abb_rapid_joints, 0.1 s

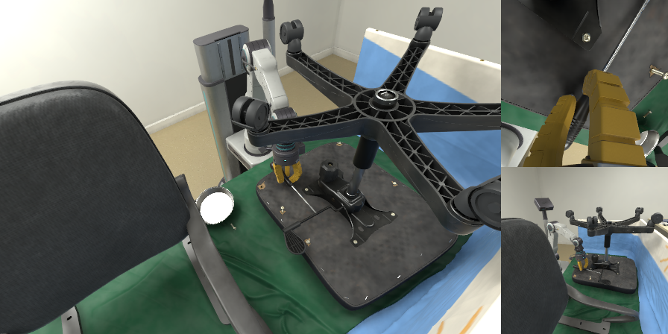R joints 18 8 111 52 -65, 407 -111 848, 14 -5 -99, 72 -68 13, 25. Torso joints 262. Camera 837 -494 1549, -59 33 -74, 56 82 -9
MoveAbsJ [17.7,8.3,111.1,52.2,-64.9], vmax, fine, tool0;
g_MoveTo 24.5;
Set_torso [262.5];

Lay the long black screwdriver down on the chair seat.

MoveAbsJ [17.8,12.3,108.1,54.0,-68.1], vmax, fine, tool0;
g_MoveTo 0.0;
